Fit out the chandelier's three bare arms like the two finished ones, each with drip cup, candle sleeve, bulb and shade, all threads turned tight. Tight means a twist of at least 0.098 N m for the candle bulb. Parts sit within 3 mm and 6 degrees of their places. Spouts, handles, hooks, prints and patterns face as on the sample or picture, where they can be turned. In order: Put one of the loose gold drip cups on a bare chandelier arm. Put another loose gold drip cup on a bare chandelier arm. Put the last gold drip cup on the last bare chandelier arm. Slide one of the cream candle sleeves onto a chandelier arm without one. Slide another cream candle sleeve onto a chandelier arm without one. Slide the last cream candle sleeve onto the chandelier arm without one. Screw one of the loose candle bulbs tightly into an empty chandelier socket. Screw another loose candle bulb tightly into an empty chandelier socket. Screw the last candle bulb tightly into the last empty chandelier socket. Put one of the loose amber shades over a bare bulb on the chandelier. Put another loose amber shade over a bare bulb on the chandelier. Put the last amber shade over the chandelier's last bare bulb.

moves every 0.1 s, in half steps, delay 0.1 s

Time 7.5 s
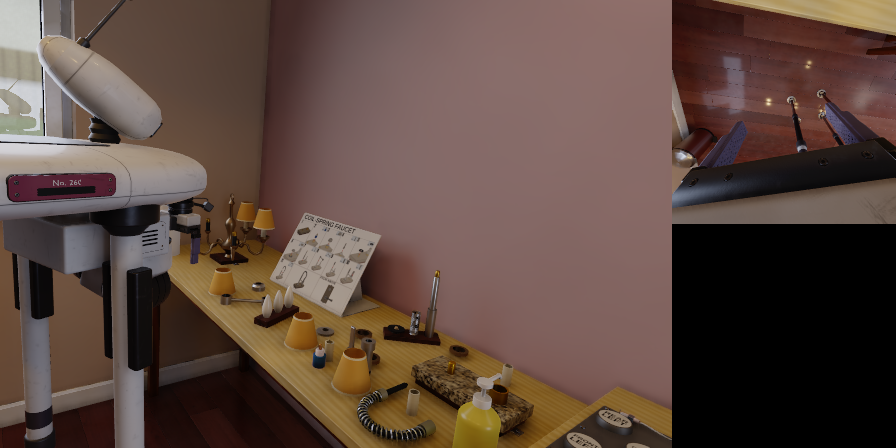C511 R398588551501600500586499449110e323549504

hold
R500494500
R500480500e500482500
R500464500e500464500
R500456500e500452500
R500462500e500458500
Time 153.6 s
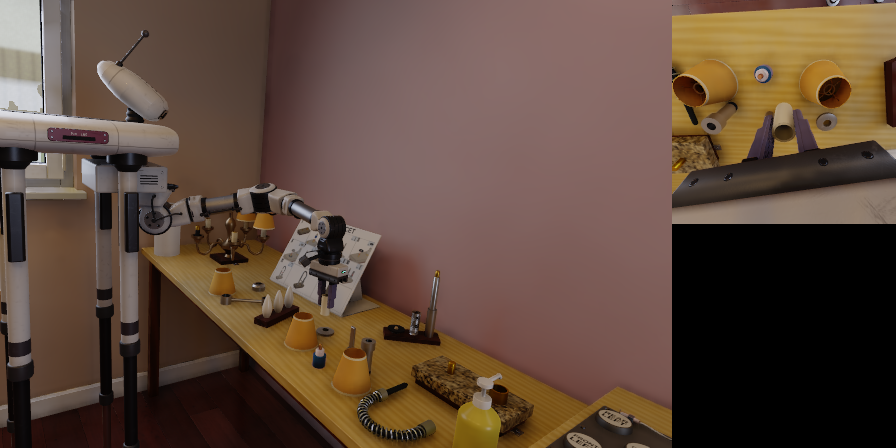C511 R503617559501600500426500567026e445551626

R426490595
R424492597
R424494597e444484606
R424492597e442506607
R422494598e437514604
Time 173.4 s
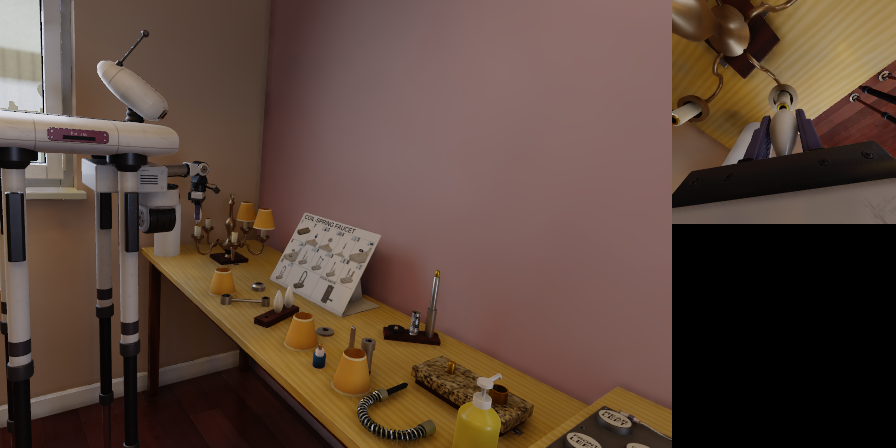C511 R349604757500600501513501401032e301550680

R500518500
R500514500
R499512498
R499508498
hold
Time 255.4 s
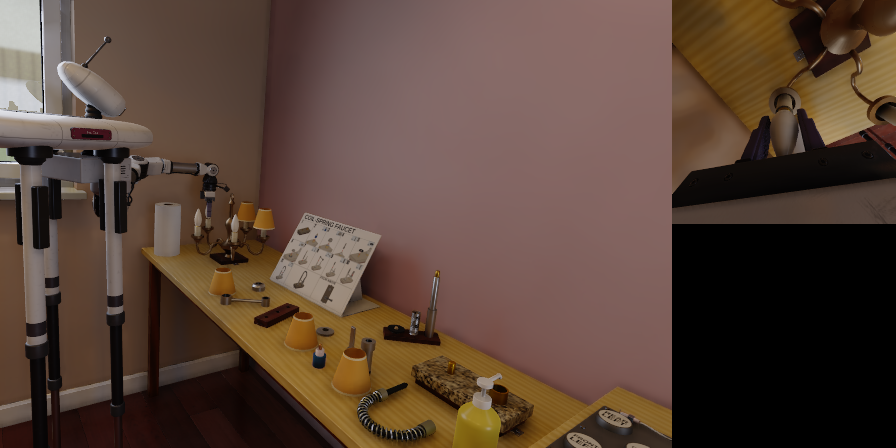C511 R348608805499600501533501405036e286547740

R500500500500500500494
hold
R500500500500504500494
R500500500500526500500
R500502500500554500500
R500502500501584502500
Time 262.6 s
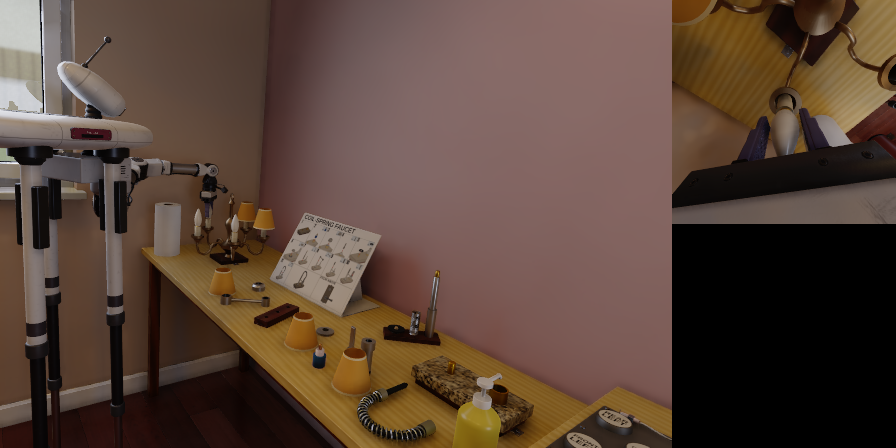C511 R348608805499600501506501400042e286548740

R500500500500454500500
hold
hold
R500500500500502500494
hold
R500500500500500500500
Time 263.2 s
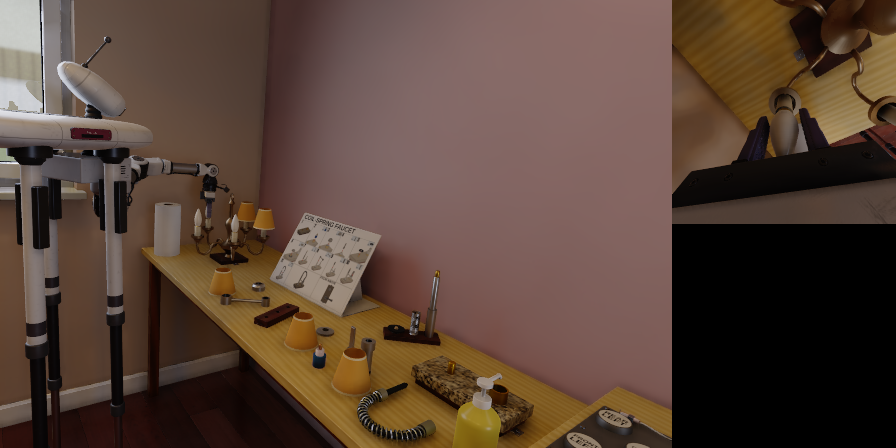C511 R348608805499600501532502405042e286547740

hold
R500500500500500500494
hold
R500500500500500500494
hold
R500500500500504500494
R500500500500526500500
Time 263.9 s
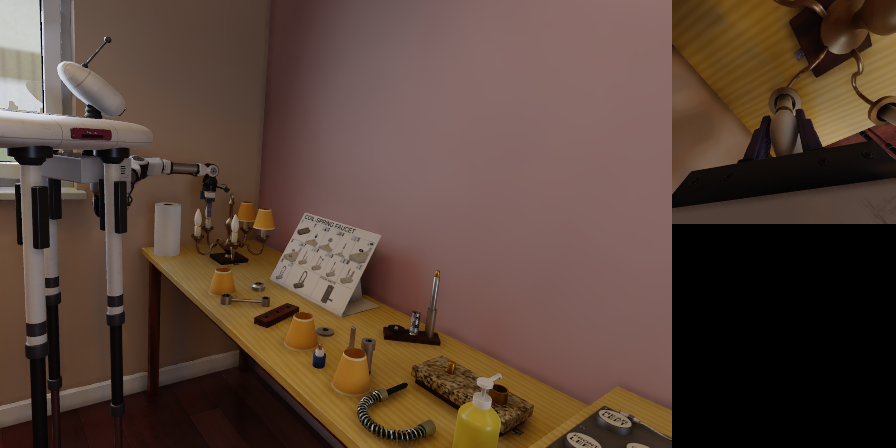C511 R348608805499600501533501405032e286547740

R500500500500554500500
R500500500500584500500
R500500500501604502500
R500500500501614502500
R498500501501616502500
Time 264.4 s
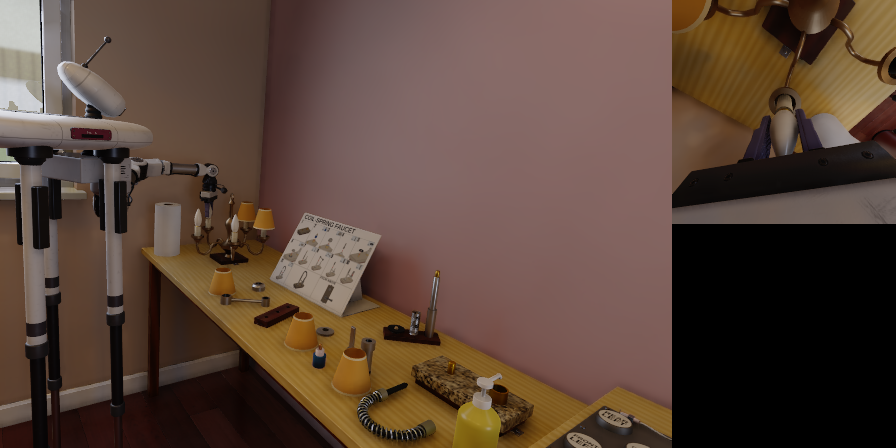C511 R349609805499600501481501402032e285549740

R499500502501616502500
R499498502501616504500
R501498502501614504500
R501498502501616504500
R501498502501616504500
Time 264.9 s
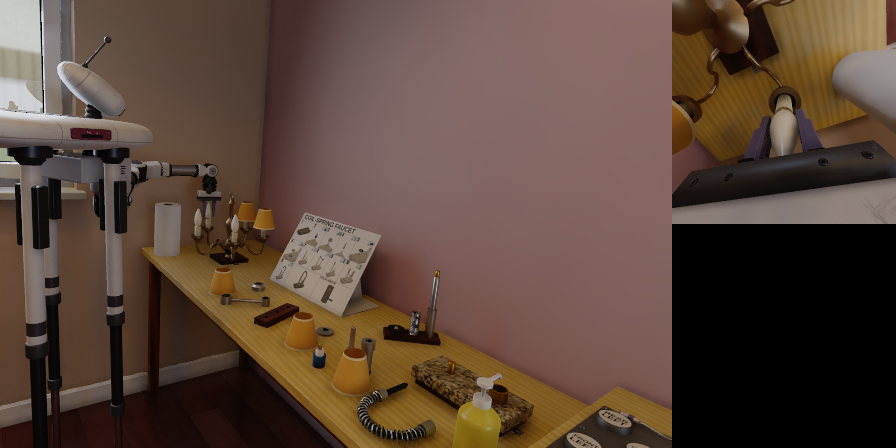C511 R348609805500600501407500462032e284552741

R499498502501616504500
R499498502501616504500
R501498504501616504500
R501498504504616505500
R501498504504616505500
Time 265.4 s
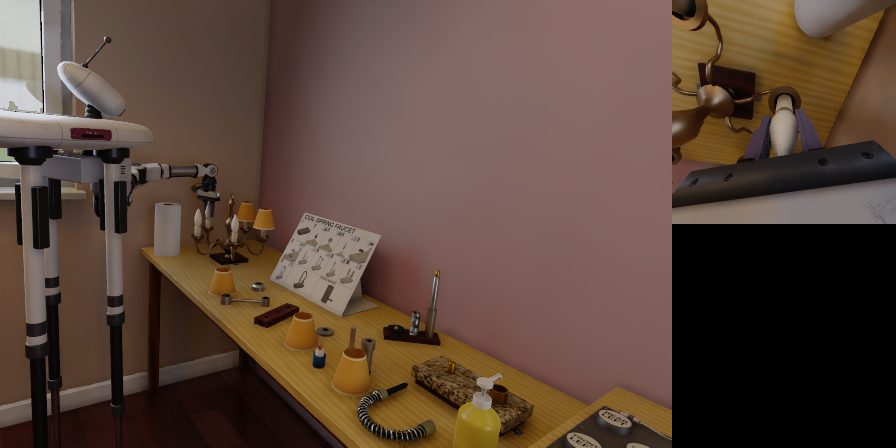C511 R348609805500600500418500557032e284554741

R501498504503616503500
R501498504503616503500
R501498504503616503500
R501498502503616503500
R502498501505616503500
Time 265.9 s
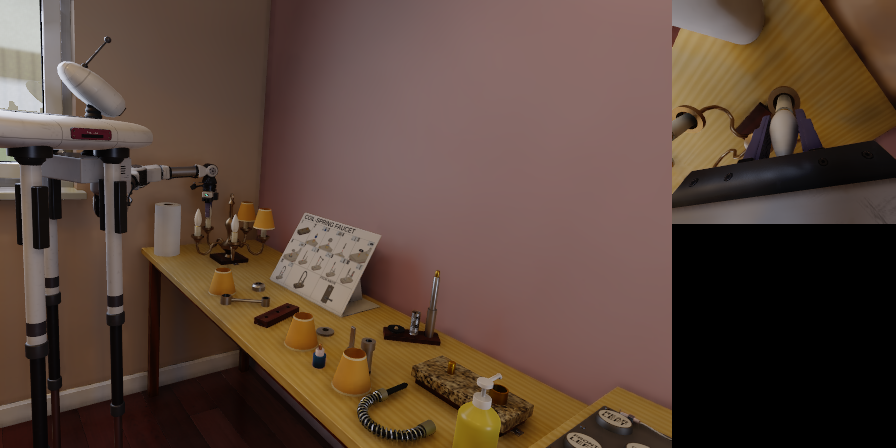C511 R348609805500600499504501600032e284556742

R502498501505616503500
R502498501502616501500
R502498501502616501500
R501498502502616501500
R501498502502614501500
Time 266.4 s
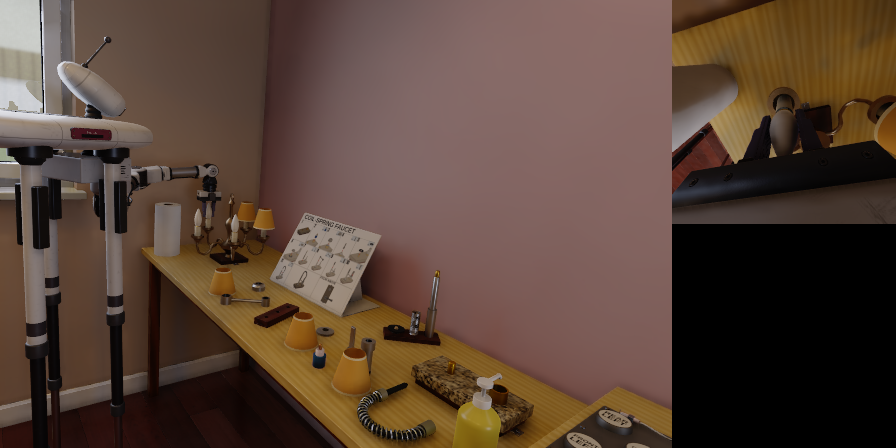C511 R348609805499600500585501552033e285558742

R502498499500604500500
R502498499500584500504
R501498498498550501500
R499498498501526502500
hold
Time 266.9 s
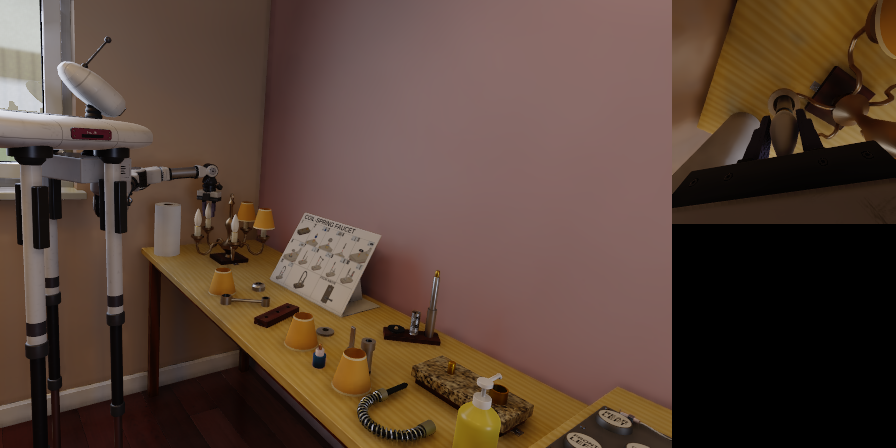C511 R348609806499600501599501483033e284558742

hold
R500498500500504500504
hold
hold
R500498500498504501512
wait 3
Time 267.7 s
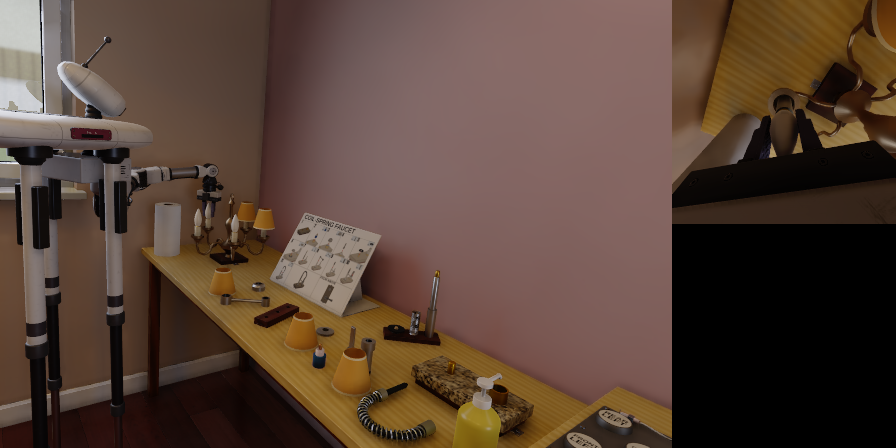C511 R348609806499600501598501480033e284558742

hold
hold
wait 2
R500488500
R499472498
R499442498
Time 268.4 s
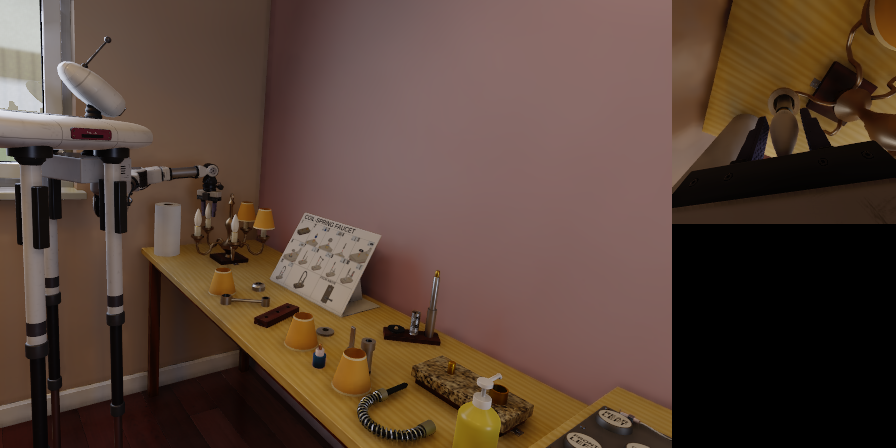C511 R348608806499600501598501478044e285558742

R499422498
R505404494502496499500
R511400486500492500500
R518406476500482500500
R527418463500474500500
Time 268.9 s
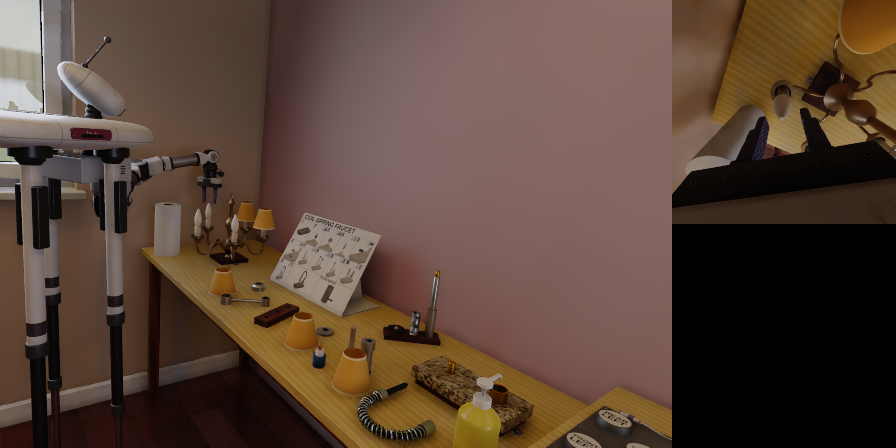C511 R349589804499600501598501481044e288549740

R532430453500466500500
R539436447500462500500
R544446443498460501500
R545454441498460499500
R548468436499460498500
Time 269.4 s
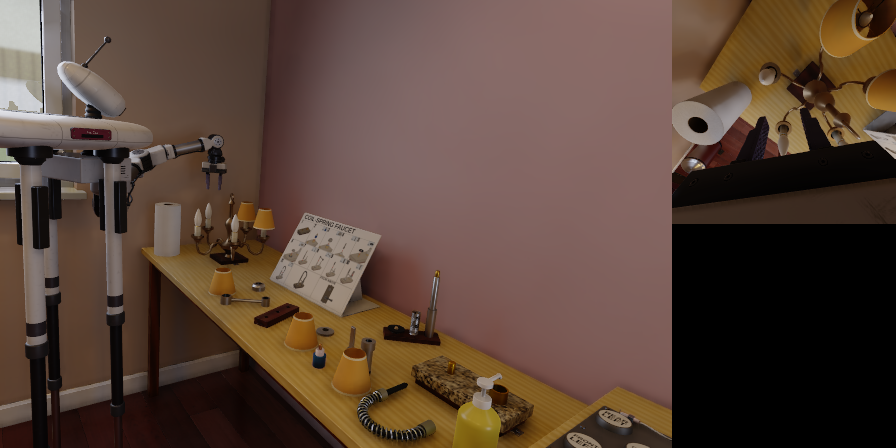C511 R358571793499600501600501510044e292539738

R549480433499460498500
R552492429500460500500
R554498428498458501500
R555502425500458500500
R555504425499460498500
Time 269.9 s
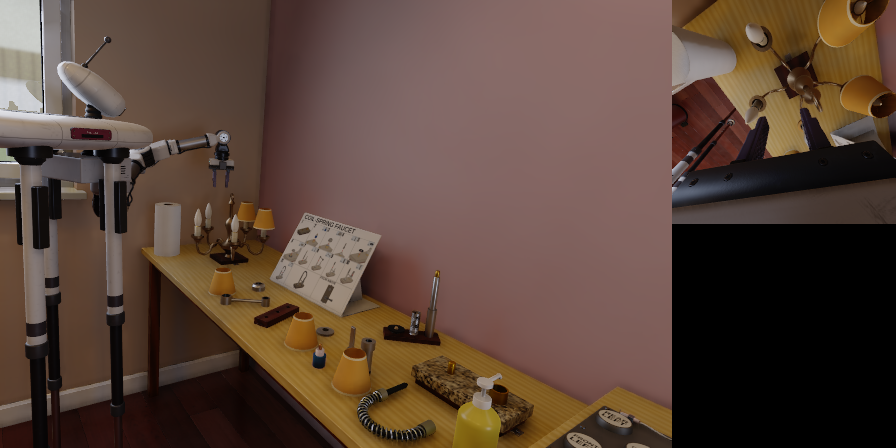C511 R370566776499600501590500543044e294533736

R552510429499460498500
R551520433498460499500
R549534438499458498500
R547544438499458498500
R543552441499460498500e520526513
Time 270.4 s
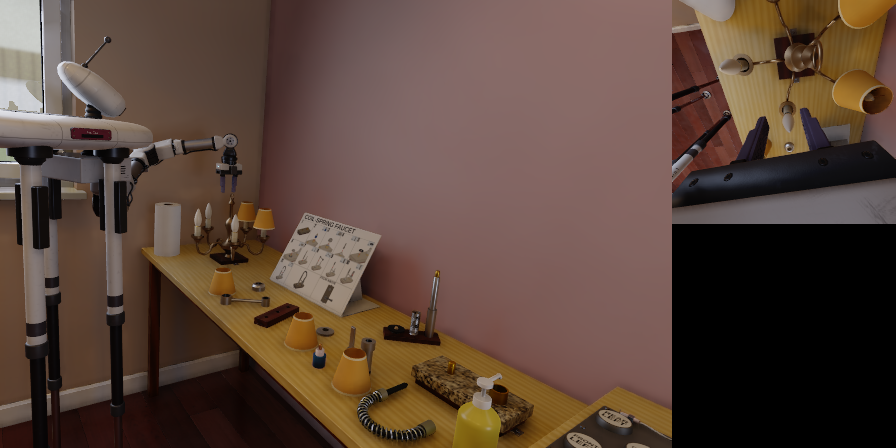C511 R384570759500600501570500572044e299531734

R542556444499460498500e526536517
R538554451500462500500e525530514
R532548459500466500500e522512504
R523536470500476500500
R513524482499484498500
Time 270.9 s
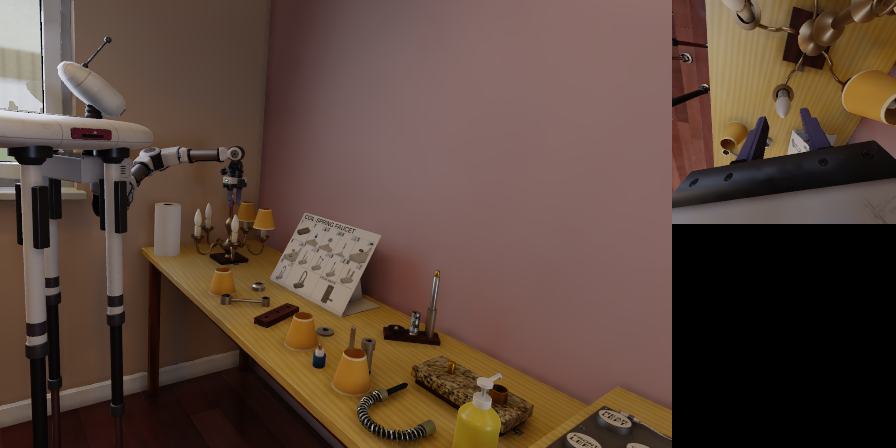C511 R394583746500600501543499591044e305536737

R506512492
hold
R500500500500500500500
hold
hold
R500508500
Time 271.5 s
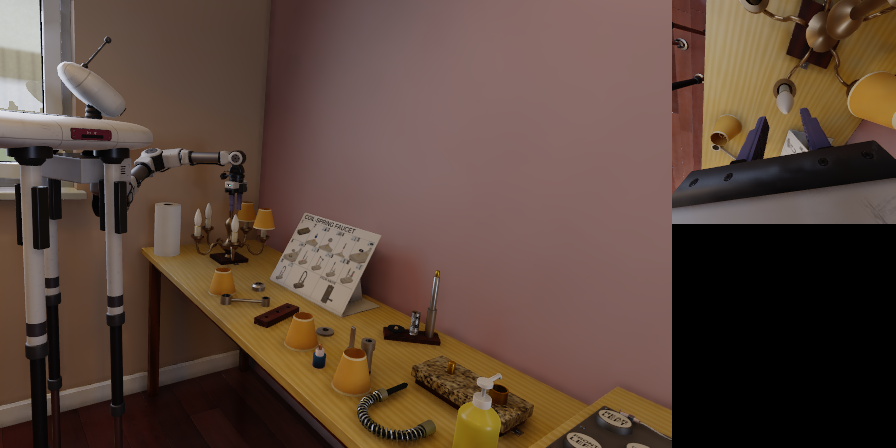C511 R396586743500600501536499593044e306537737

R501516502
R501534502
R501546504
R501556504
R503558503
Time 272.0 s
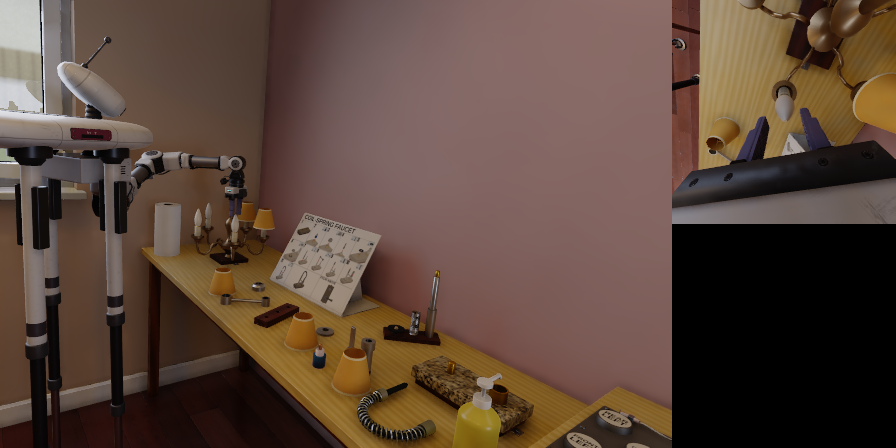C511 R396593744500600501536499593044e305539738

R502554501
R501550502
R500540500
R500532500
R500522500
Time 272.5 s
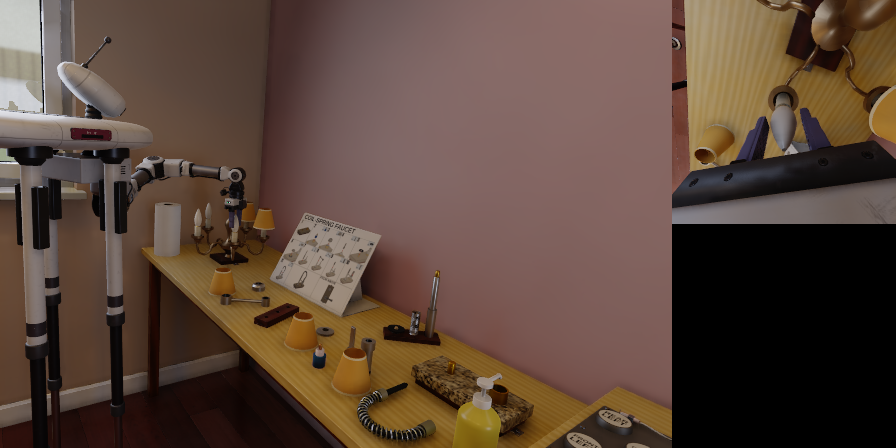C511 R396606744500600501536499593044e305545740

R501514502
hold
R500502500
hold
R500500500500500500496
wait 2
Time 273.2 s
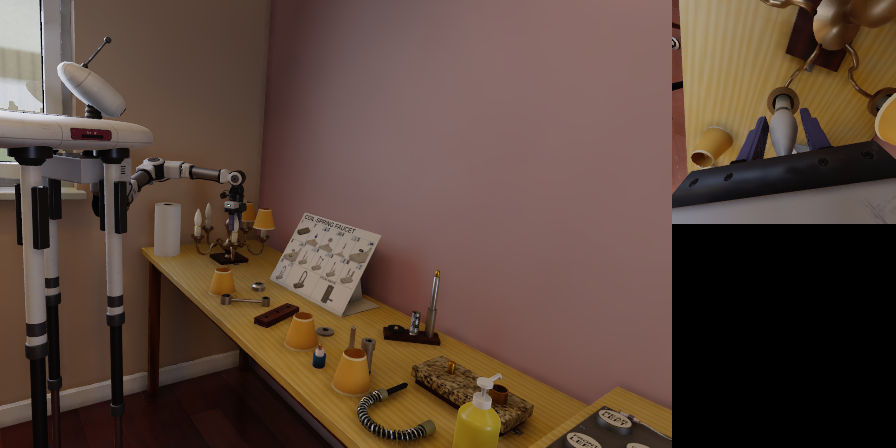C511 R396608744500600501536499593044e305547741

hold
R500500500500500500496
hold
R500500500500500500496
hold
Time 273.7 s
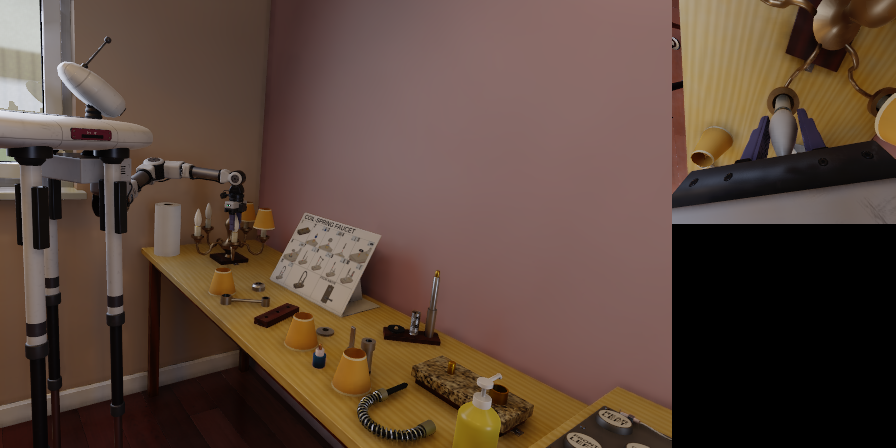C511 R396608744500600501536499593033e306547741

R501500502500500500496
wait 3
R501500502500526500504
R501500502500554500500
R501500502501588502500
R499500502502608501500
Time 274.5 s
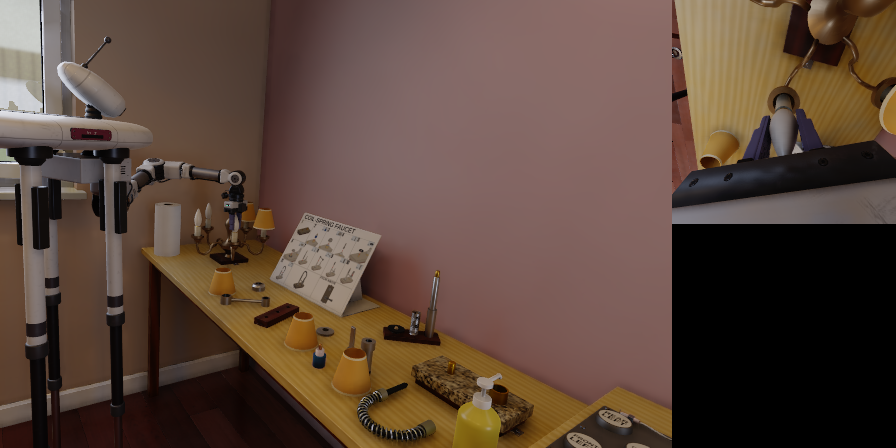C511 R396608744501600500549500587033e305548741

R499500502504620501500
R499500502504622501500
R501500502502622501500
R501500502502622499500
R500500500502622499500
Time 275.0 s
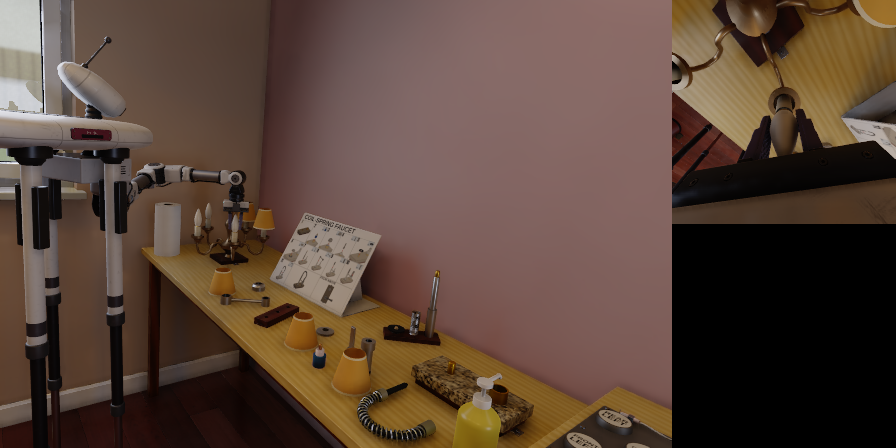C511 R396608744499600500599501513033e306553742

R500500500502622499500
R498500501502620499500
R498500499501618502500
R498500499501604502500
R496500499501584502500
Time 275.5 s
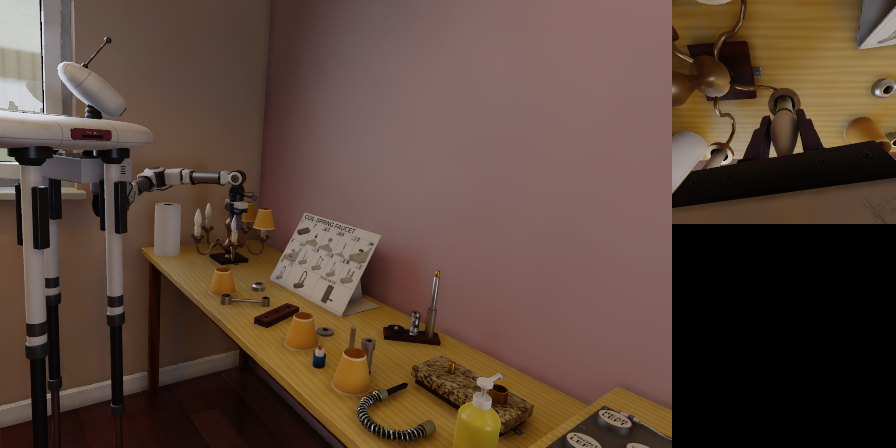C511 R397608744501600501566500425033e306557743

R496500499501550502500
R496500501501524502500
hold
hold
R496500501501506502512
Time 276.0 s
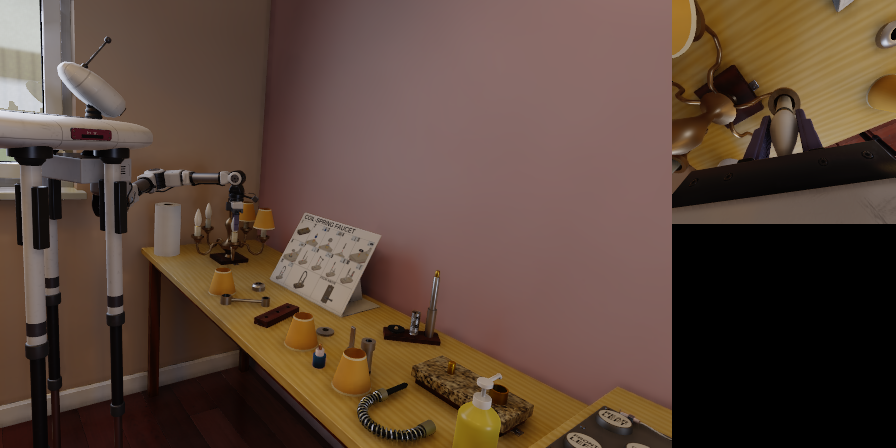C511 R397608744501600500535500406032e306558743

hold
hold
hold
hold
hold
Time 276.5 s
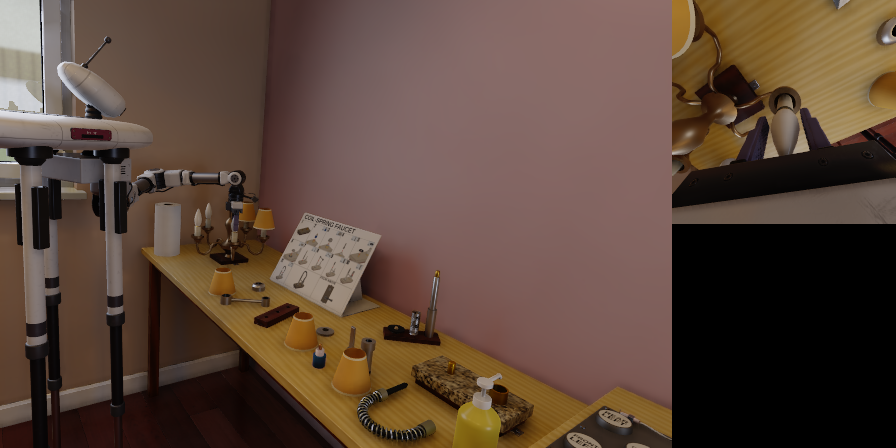C511 R396608744500600501533500406044e306558743

hold
hold
hold
R500488500
R500472500
R500446500
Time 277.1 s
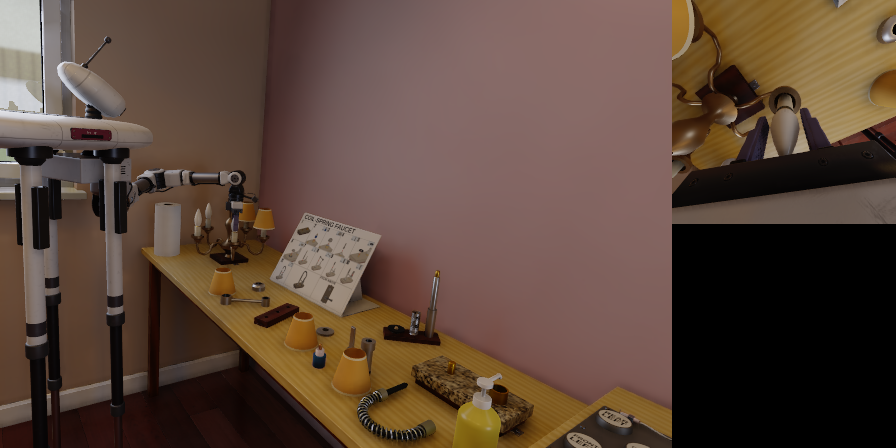C511 R396608744500600501532501405044e306558743

R501426498
R500414487
R501418475500498500537
R502436451
R505458430500496500500
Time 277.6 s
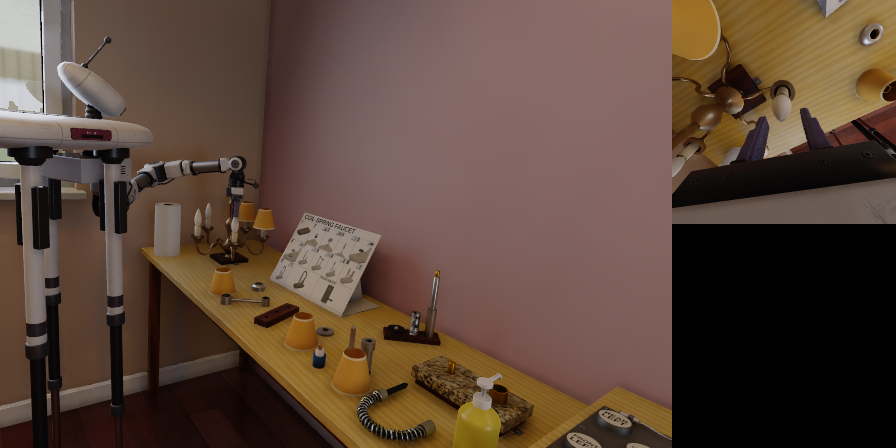C511 R396590742500600501533501405044e307549741

R507486408500496500500
R508506398500494500500
R506526394
R506540400498496501500
R506558407498494501500
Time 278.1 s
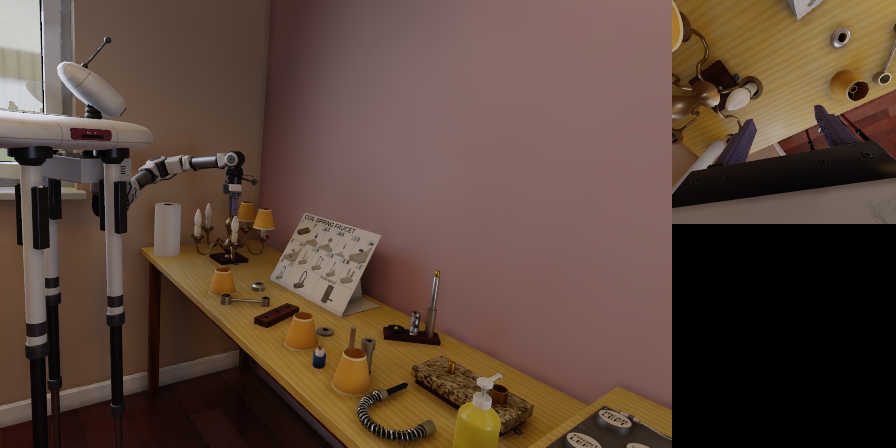C511 R398587720501600501536501407081e311545739

R506568413498494501500
R506574413500494500500
R506574415
R506574413499496498500
R506574415498494499500
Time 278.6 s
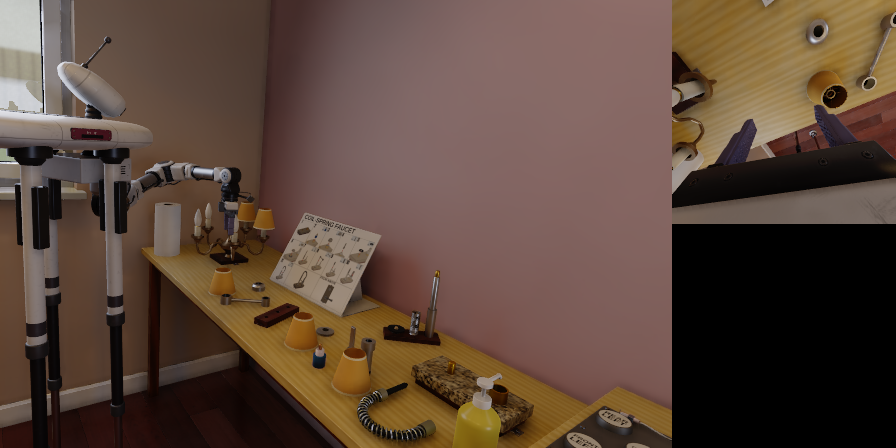C511 R400603697500600501540501408081e320549739

R506572415498494501500
R507572417498494501500
R507566423
R504560436499496498500
R504544455
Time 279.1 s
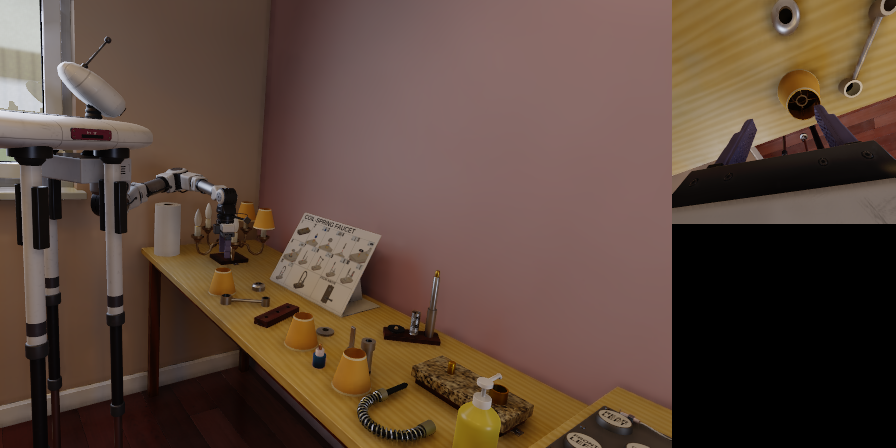C511 R401621676500600501544500410081e334555736

R502530472
R502512487
hold
R500500500
hold
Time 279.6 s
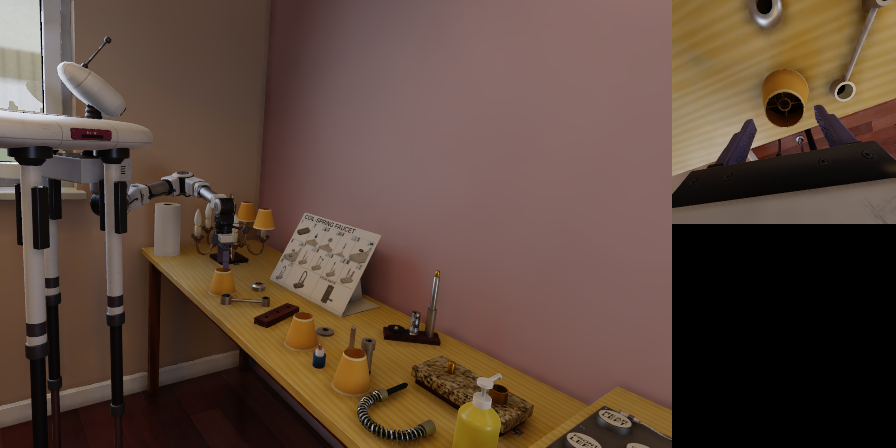C511 R402628669501600501545500411081e339558734

hold
R502508501
R504516501
R506530500
R506538500
R504540501
R502534501500498500500
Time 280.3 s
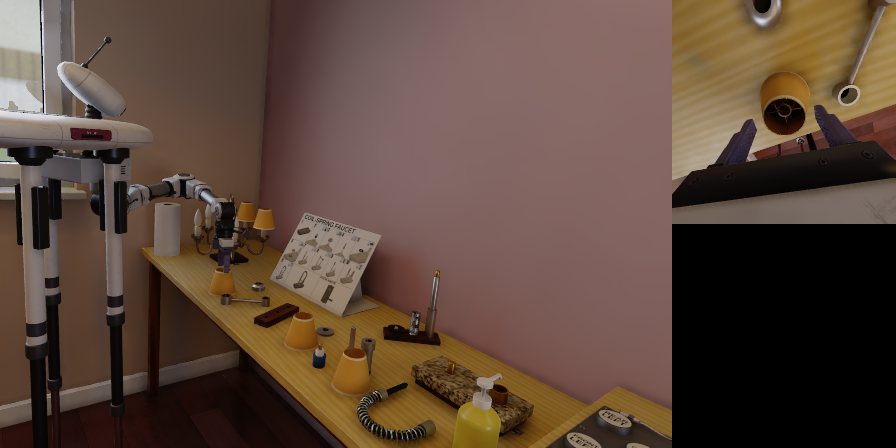C511 R403633669501600501545500411081e341561734

R500524500
R500516500
hold
hold
hold
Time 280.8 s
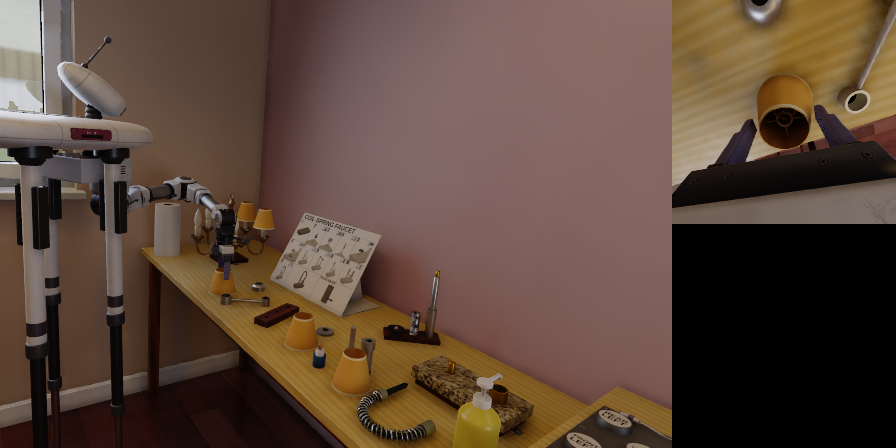C511 R403639670501600501546500411081e341563734

R500500500500500500497
hold
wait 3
R500500500500500500497
hold
R500500500500500500497
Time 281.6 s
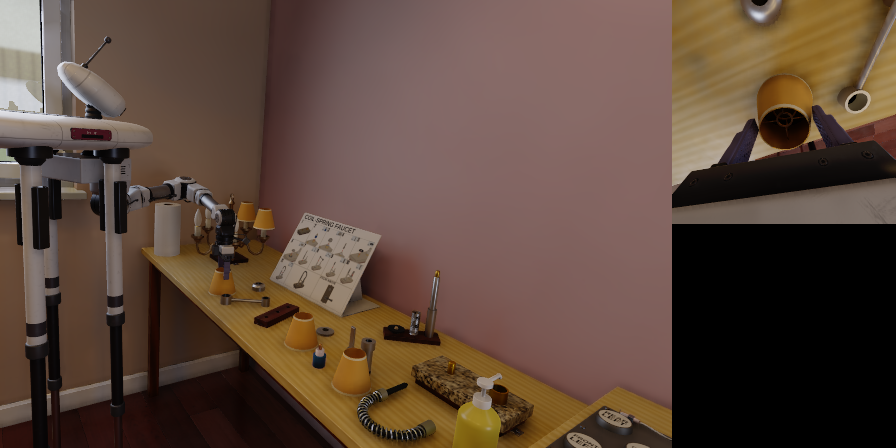C511 R403639670501600501546500411075e341563734

hold
R500500500500500500497
hold
R500500500500500500497
hold
R500500500500500500497
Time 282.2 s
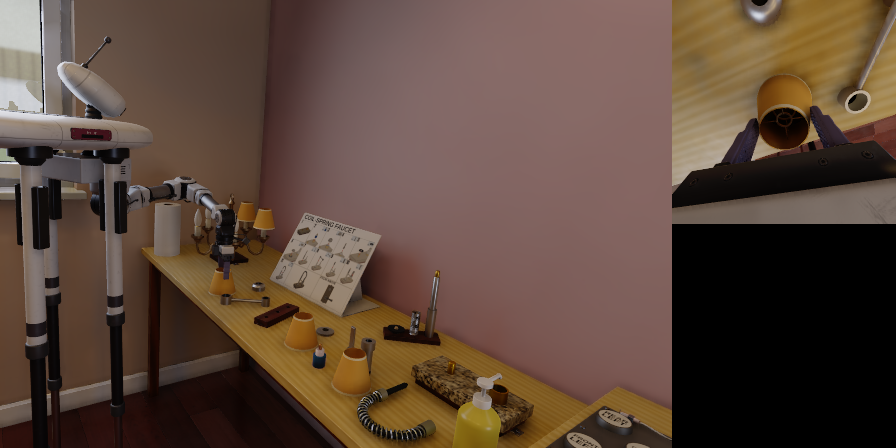C511 R403639670501600501546500411069e341563734

R500500500500500500497
R500500500500500500497
hold
R500500500500500500497
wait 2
R499486502
R496470507500498500500
R489448520500490500500
R483432536500484500500
R476418555500476500500
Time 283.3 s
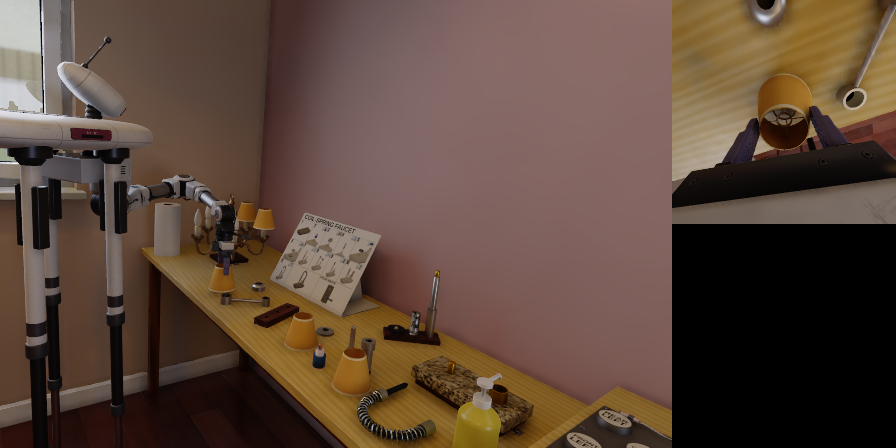C511 R402634671501600501548500412069e339561735

R471412565500472500500
R467410572501468502500
R466410575501466502500
R467410574500466500500
R467412574500466500500
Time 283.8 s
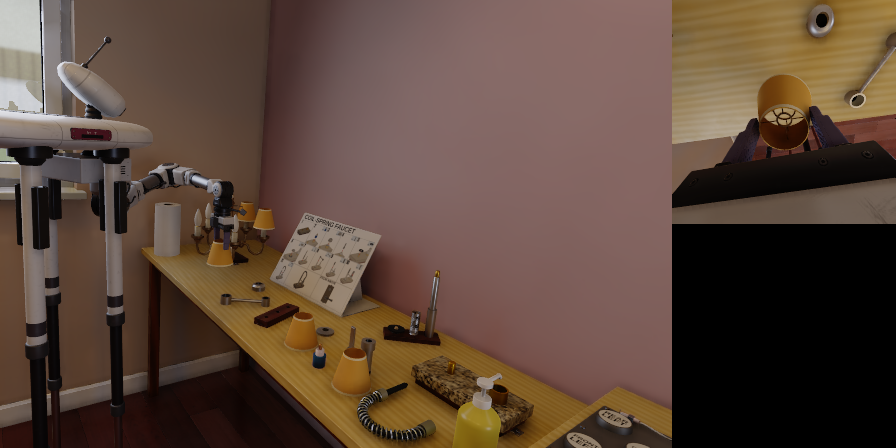C511 R395612687501600501568500427069e321549739

R467412574501468502500
R467410574501468502500
R467410574500466500500
R467410574502466499500
R467412574502466501500
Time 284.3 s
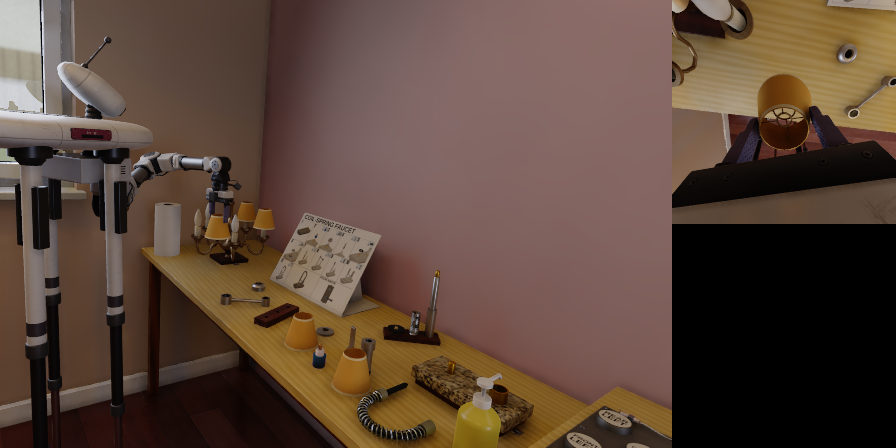C511 R387589706500600501586500449069e303540738

R468414576501468502500
R465426581500468500500
R463442588500468500500
R458464598500466500500
R456482605500466500500
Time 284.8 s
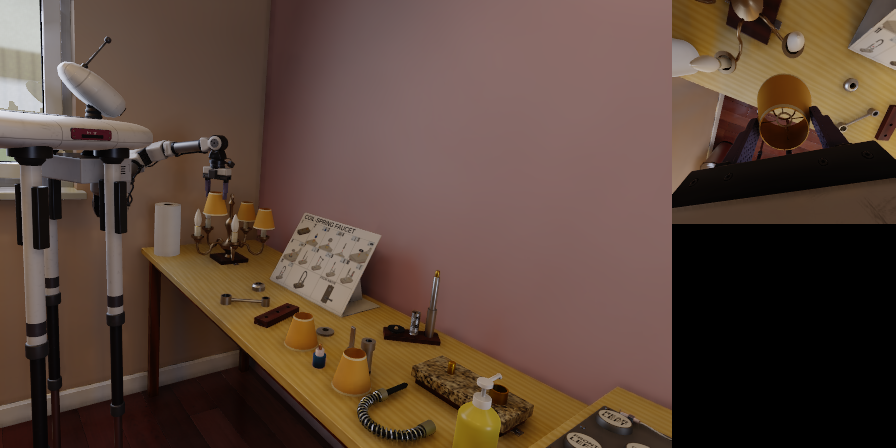C511 R378569726500600501597500476069e291533735

R453494610502466501500e460498493
R453498610502466501497e467498493
R453498610502468499500e474502495
R452498612500468500500
R452498614500466500500
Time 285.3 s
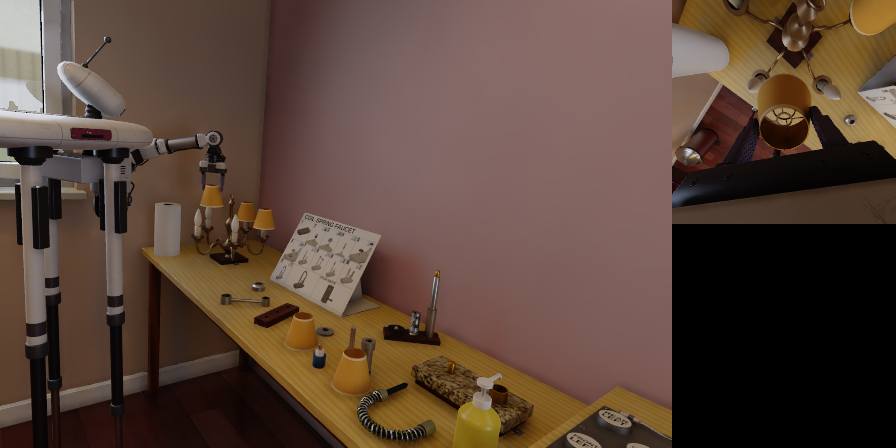C511 R366567753499600501600500505069e282533733

R452498614502466499500
R453498612502466499500
R453498612502468499500
R453500612500468500500
R453500612502468499500
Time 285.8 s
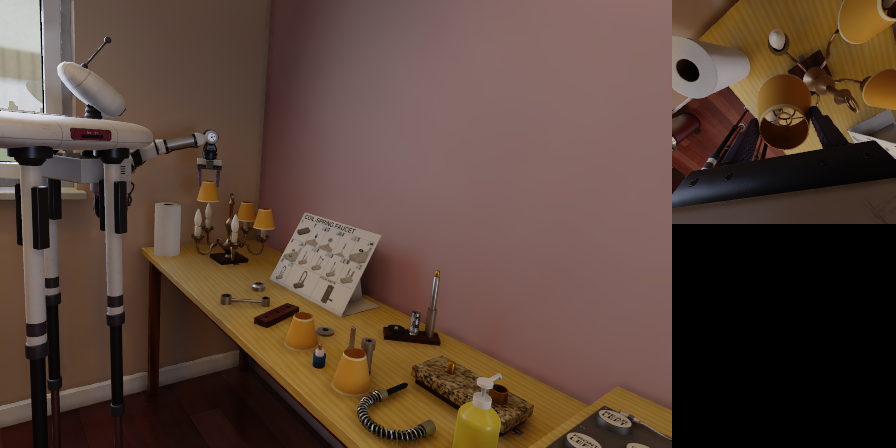C511 R353567781499600501594501534069e281535734

R454498613502466499500
R456498613502468499500
R459498602500472500500
R464500590502476501500
R472498569502482501500
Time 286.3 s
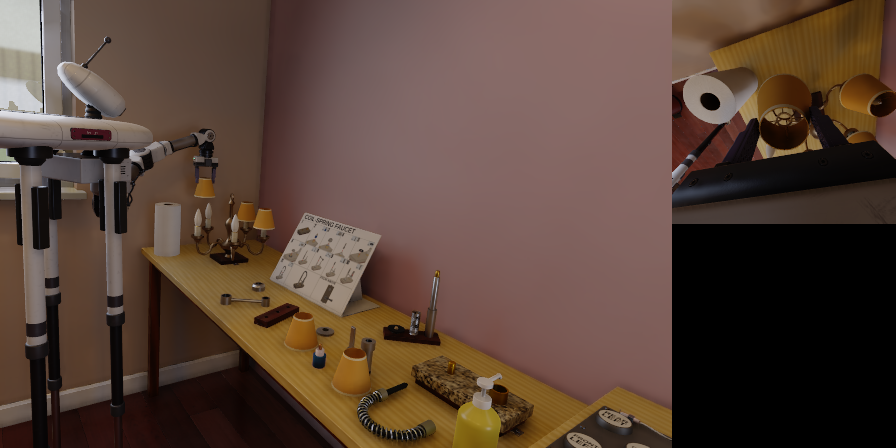C511 R341567808499600500582501558069e294537737

R481500547502490501500
R491500526502496499500
hold
hold
hold
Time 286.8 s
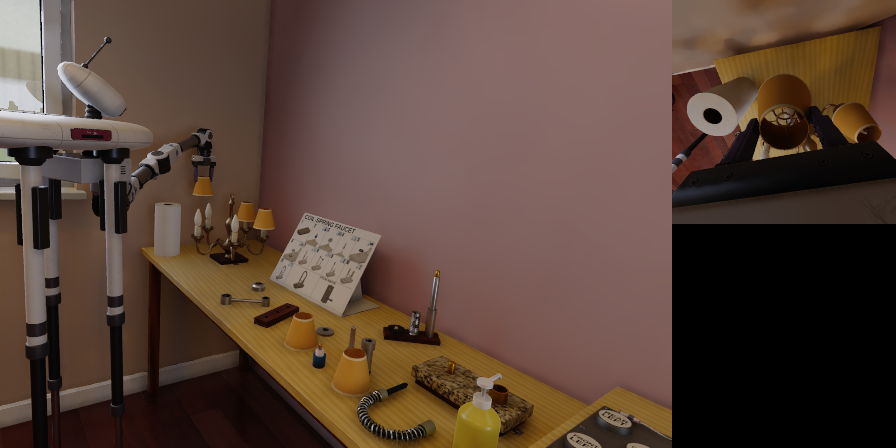C511 R336567819499600500576501565069e311539737

hold
R508502493
R516506483
R528512467
R537516456
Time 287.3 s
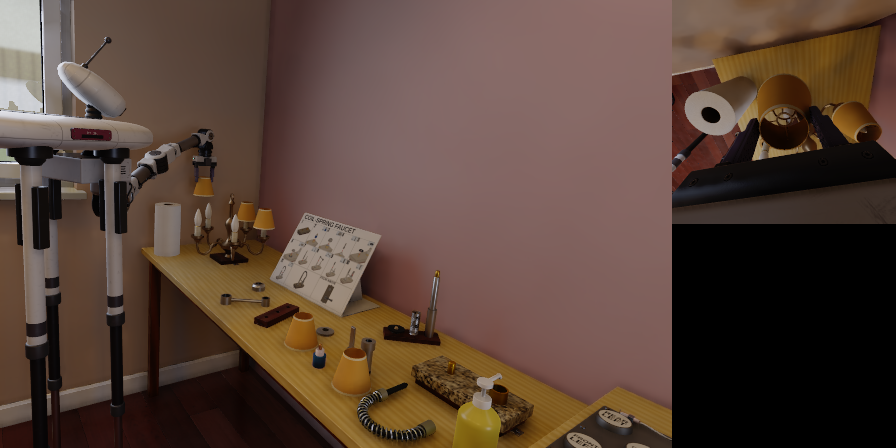C511 R338567817499600501576501565069e307539738

R542520450500500500500
R542524450
R532534461
R524542474
R511552488
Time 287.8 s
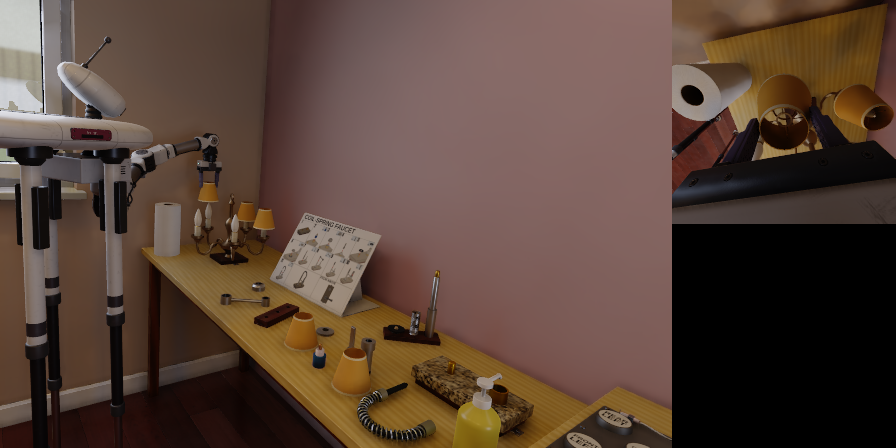C511 R347573806498600502576500565069e294539738

R505558496
R498560501
R498556501
R500546500
R501538502
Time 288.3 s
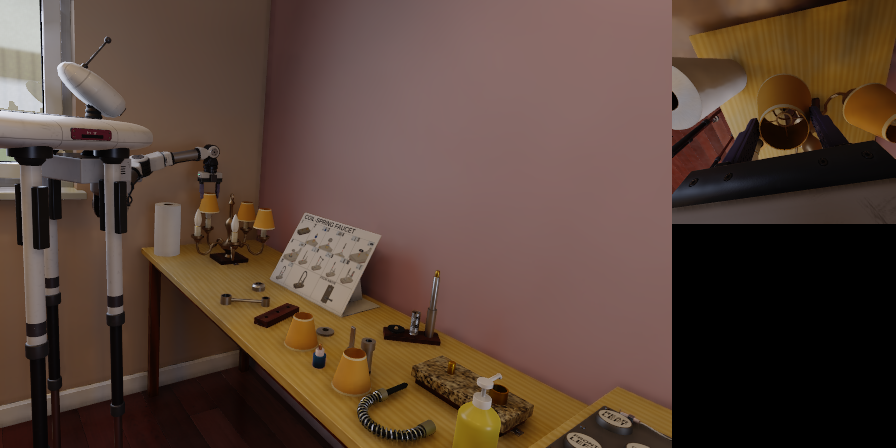C511 R349587805499600501576500565069e289546740

R500530500
R500530500
R500528500
R502528499
R503526497498500501500
